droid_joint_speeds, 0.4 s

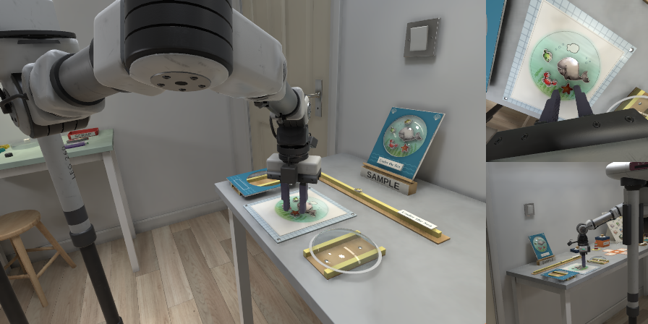R joints 44 103 -108 115 -86 68 6, 674 79 29, 1 0 -100, 89 -46 1, 28. Torso joints 655. Base. Camera 564 -495 357, 0 94 -34, 100 -3 -8

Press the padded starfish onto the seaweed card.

[-0.03, -0.01, -0.02, 0.08, -0.05, -0.02, 0.12, 0.75, 0.000, 0.000, 0.000, 0.000]
